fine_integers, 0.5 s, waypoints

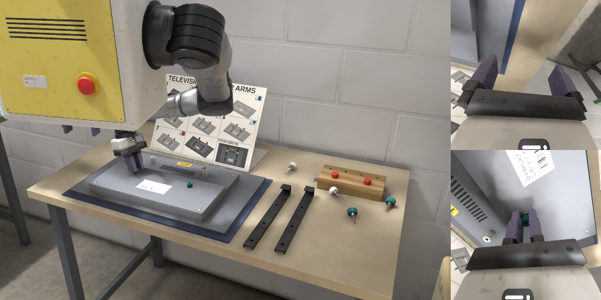R 331 80 880, -15 -26 -95, -87 50 0, 15. L 400 299 959, 0 0 -100, 0 100 0, 94. Base. Camera -749 -486 1531, 87 22 -45, 24 -97 -1
33132,8019,88004,14386,-24844,2202,1480,39989,29865,95873,7,-31410,7,9400,0,0,0

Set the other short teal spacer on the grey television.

33095,7996,87250,14363,-24920,2130,2980,40002,29989,95912,14,-31409,2,9400,4,-16,-3
